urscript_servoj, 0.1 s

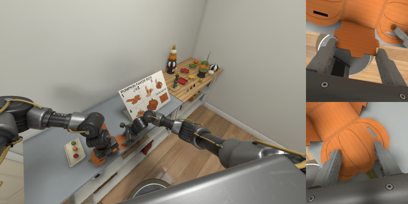R joints 41 4 -60 71 -56 -21 -149, 471 118 17, 0 67 -74, 100 0 0, 54. L joints 83 23 -119 120 -65 -21 31, 377 175 67, 0 0 -100, 45 -89 0, 65. Torso joints 801. Base. Camera 128 -18 718, 67 -16 -72, -23 -97 0
servoj([0.7084, 0.0756, -1.0470, 1.2460, -0.9757, -0.3726, -2.5996]) # right
rq_move(130) # right
servoj([1.4558, 0.4006, -2.0759, 2.0979, -1.1303, -0.3632, 0.5362]) # left
rq_move(104) # left
set_torso([0.801])
set_base([0.000, 0.000, 0.0000])

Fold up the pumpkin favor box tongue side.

servoj([0.7093, 0.0743, -1.0508, 1.2377, -0.9753, -0.3729, -2.6052]) # right
servoj([1.4747, 0.4309, -2.0686, 2.0509, -1.1253, -0.3314, 0.4619]) # left
rq_move(109) # left
set_base([0.000, 0.000, -0.0004])
